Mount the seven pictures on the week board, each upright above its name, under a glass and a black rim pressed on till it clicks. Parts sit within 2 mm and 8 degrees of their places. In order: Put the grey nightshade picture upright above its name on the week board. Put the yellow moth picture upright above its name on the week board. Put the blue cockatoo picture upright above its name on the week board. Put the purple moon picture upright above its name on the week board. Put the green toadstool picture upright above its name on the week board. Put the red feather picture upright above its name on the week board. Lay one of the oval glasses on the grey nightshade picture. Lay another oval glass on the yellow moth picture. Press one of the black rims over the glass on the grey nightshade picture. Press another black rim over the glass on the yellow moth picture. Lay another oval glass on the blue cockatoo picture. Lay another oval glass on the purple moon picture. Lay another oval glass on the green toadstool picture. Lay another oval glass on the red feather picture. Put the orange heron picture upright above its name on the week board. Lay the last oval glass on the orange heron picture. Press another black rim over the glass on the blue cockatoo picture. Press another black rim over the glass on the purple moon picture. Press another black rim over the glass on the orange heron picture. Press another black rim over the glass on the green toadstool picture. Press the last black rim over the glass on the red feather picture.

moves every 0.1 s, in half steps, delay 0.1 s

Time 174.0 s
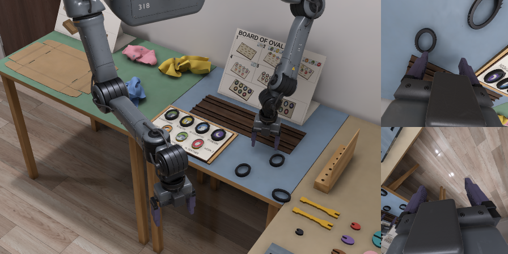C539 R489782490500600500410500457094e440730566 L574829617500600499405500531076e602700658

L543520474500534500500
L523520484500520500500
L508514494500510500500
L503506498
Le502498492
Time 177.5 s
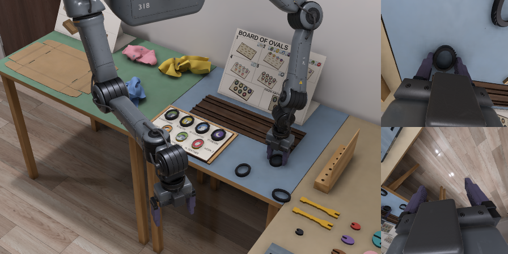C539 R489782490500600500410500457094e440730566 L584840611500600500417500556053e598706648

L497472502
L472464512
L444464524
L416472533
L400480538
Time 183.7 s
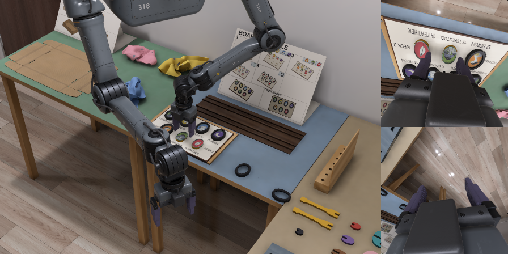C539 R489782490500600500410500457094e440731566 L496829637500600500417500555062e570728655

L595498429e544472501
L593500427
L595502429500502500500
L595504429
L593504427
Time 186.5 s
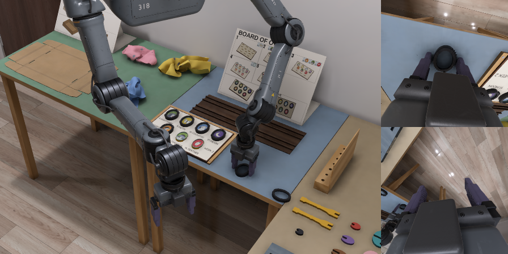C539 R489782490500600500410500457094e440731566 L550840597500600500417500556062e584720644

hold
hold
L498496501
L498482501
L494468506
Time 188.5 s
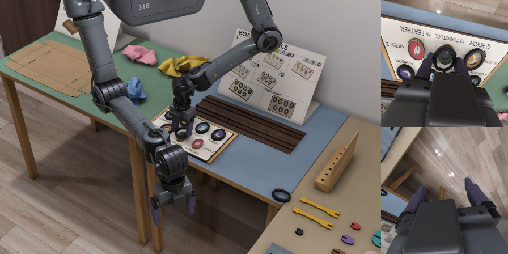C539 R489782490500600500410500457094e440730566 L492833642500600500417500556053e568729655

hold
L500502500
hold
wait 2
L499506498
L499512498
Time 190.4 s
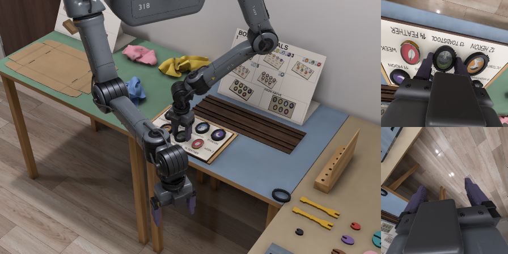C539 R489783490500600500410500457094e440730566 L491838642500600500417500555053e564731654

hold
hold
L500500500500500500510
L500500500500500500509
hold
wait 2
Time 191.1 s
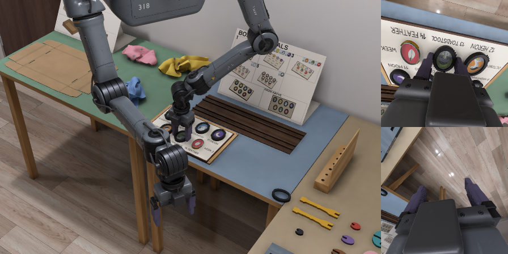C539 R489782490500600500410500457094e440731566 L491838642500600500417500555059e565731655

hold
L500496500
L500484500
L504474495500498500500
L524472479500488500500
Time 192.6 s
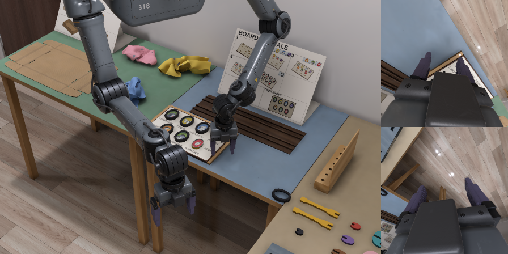C539 R489782490500600500410500457094e440731566 L533828607500600500401500484062e576723665

L591502420500454500500
L590502423500454500500
L590502423499454498500
L590504423499454498500
L587506422500454500500
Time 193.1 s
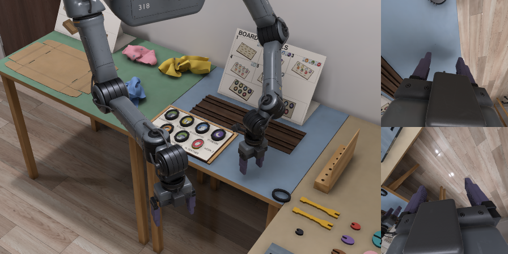C539 R489782490500600500410500457094e440731566 L558829585500600500418500443062e573727657

L583508427500458500500
L576510434500462500500
L562512446499468498500
L549514458501474497500e503492443
L533516473502484499500e501492456
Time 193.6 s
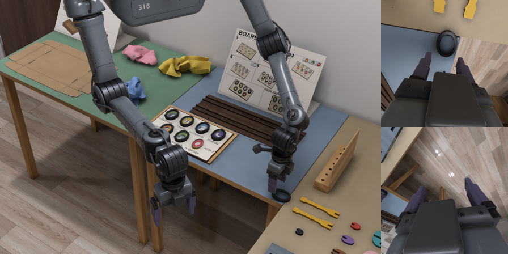C539 R489782490500600500410500457094e440731566 L578832567500600500444500417062e571728639

L519514485500492500500e498494475
L507510496
hold
L500500500499500498500
hold
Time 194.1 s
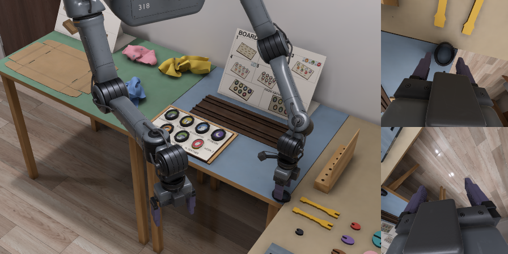C539 R489782490500600500410500457094e440731566 L582834564500600500449500414062e571727631

hold
L500512500500498500500
L498524501500496500500
L497528499500496500500
L499524498
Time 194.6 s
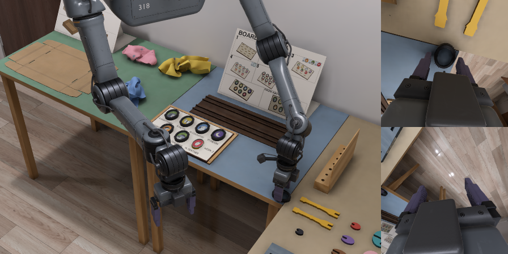C539 R489782490500600500410500457094e440731566 L582838565500600500450500413062e570727630

L502514499
hold
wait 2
L500500500500500500480
hold
hold
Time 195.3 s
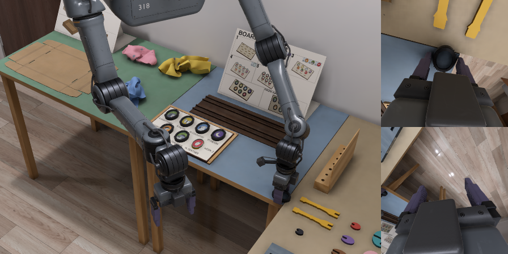C539 R489782490500600500410500457094e440731566 L582840564500600500451500413062e568727628

hold
hold
hold
L500492500
L500478500
L491470508500506500500
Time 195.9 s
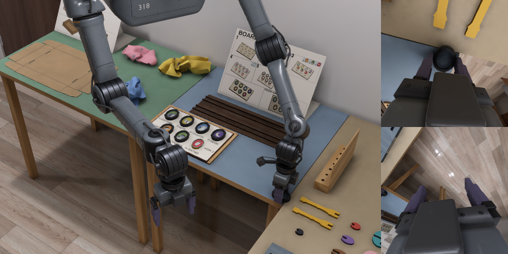C539 R489782490500600500410500457094e440731566 L582840564500600500451500413053e569727628

L476466521500516500500
L456470542500528500500
L435474561501542502500
L419480574501550502500e516496574
L414486577500554500500
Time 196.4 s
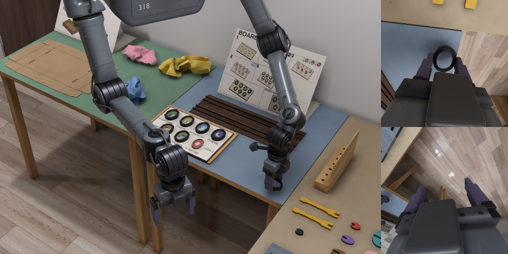C539 R489782490500600500410500457094e440731566 L572831573500600500434500425053e571728644

L413490578500554500500
L413494578501554502500
L414496577501556502500
L415496579500556500500
L415498579500554500500
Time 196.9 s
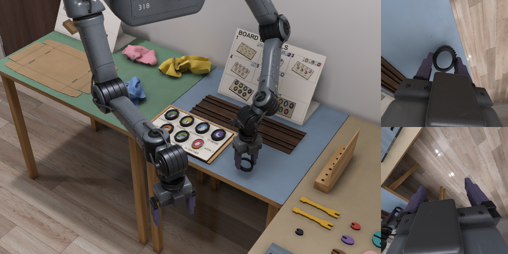C539 R489782490500600500410500457094e440731566 L548828594500600500405500468053e576725660

L413500578501554502500e513488515
L413502575501554502500e512492504
L416504576500554500500e506496498
L418506575500552500500e500502493
L423508569500548500500e496506486
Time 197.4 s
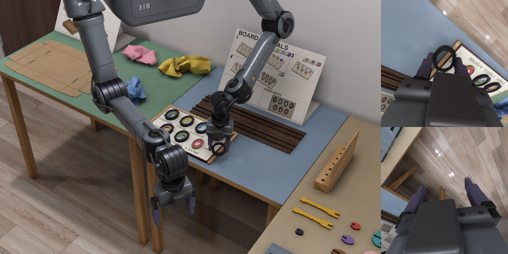C539 R489782490500600500410500457094e440731566 L525829615500600500402500521053e579722664

L437512557500540500500e492510481
L448514547500532500500
L465514533500524500500
L479514519500514500500
L491514508501506502500
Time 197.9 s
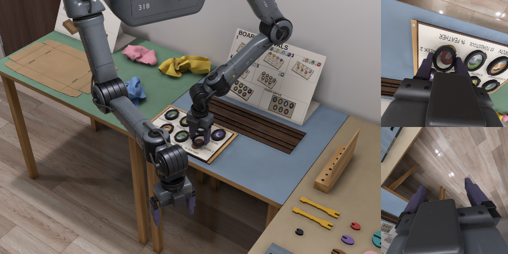C539 R489782490500600500410500457094e440731566 L508832630501600500415501553053e576725660

L495510503
L498504501
hold
hold
L500506500
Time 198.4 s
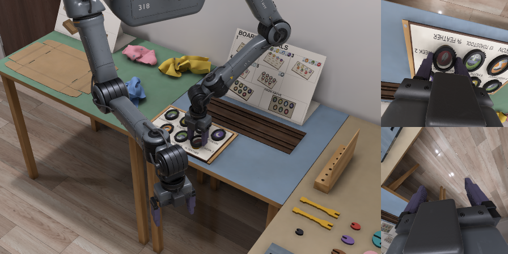C539 R489782490500600500410500457094e440731566 L507834631500600500417500556053e575726659

L500512500
L500514500
L500514500
L500514500
L500512500
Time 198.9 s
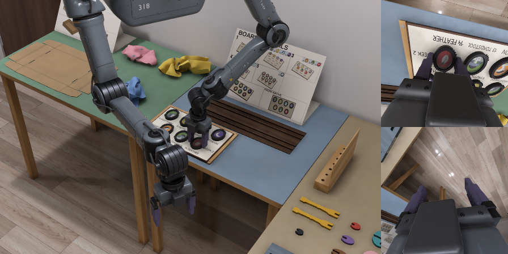C539 R489782490500600500410500457094e440731566 L507837631500600500417500556053e574726658

L500512500
L500516500
hold
hold
L500506500
L500500500
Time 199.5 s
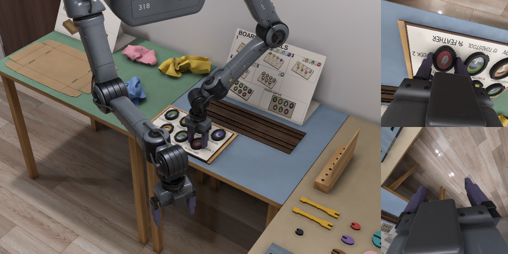C539 R489783490500600500410500457094e440731566 L507838631500600500417500556053e573727658

hold
hold
L500500500499500498513
hold
L500500500500500500500
hold
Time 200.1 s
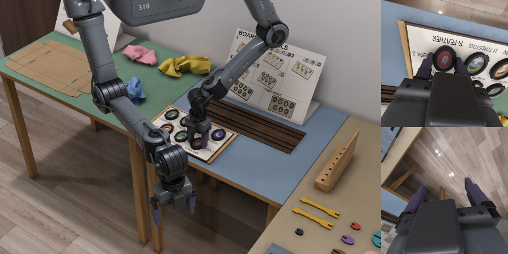C539 R489782490500600500410500457094e440731566 L507838631500600500417500556053e573727658

hold
hold
L500498500
L500486500
L502470499
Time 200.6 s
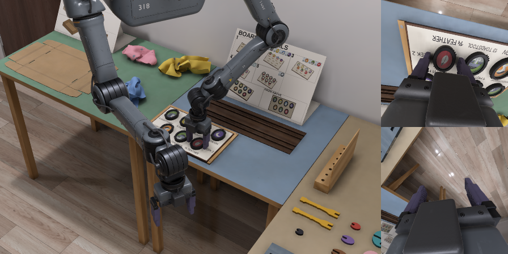C539 R489782490500600500410500457094e440731566 L507837631500600500417500556066e573727658

L504448499
L509430503
L523416506e547462524
L542408508e554452531
L557420510e555444535
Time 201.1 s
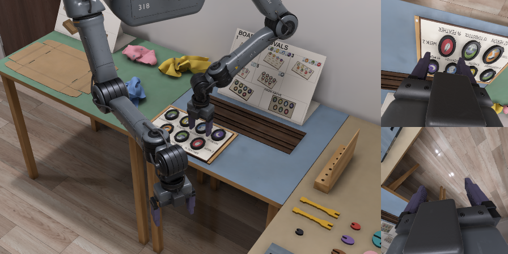C539 R489782490500600500410500457094e440731566 L511819632500600500417500556066e581721663

L564438512e551442536
L561458512e542448527
L554474512
L540486509
L527494504
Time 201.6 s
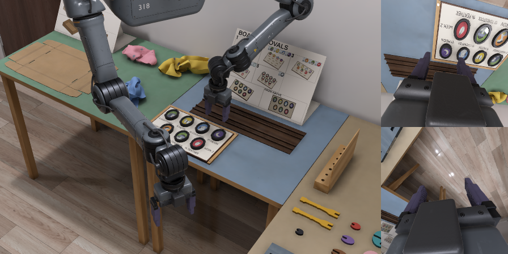C539 R489782490500600500410500457094e440731566 L526806636500600500417500556066e594706671

L511500502
L503500501
L501500502
hold
hold
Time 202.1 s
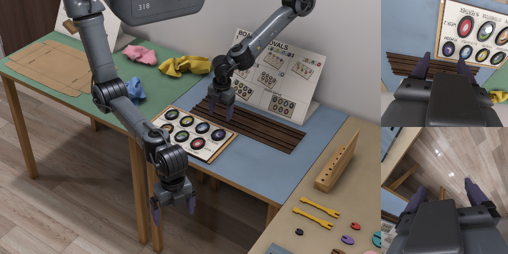C539 R489782490500600500410500457094e440731566 L529805636500600500417500556066e596703672

hold
hold
hold
hold
hold
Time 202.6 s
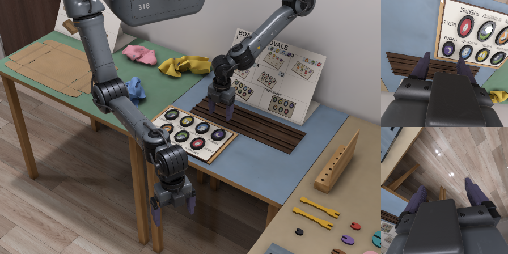C539 R489782490500600500410500457094e440731566 L529805636500600500417500556066e596703672

done
